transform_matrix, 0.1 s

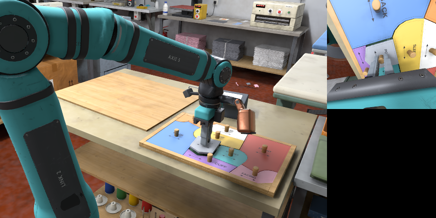R 410 -202 846, 0 0 -100, 98 -18 0, 14. Camera -429 -352 1322, 86 30 -41, 35 -94 5
matrix: 0.178 0.984 0.002 0.410 0.984 -0.178 -0.003 -0.202 -0.002 0.002 -1.000 0.846; gripper: 0.014

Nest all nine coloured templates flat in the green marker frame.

matrix: 0.187 0.982 0.001 0.410 0.982 -0.187 -0.002 -0.202 -0.002 0.002 -1.000 0.844; gripper: 0.000
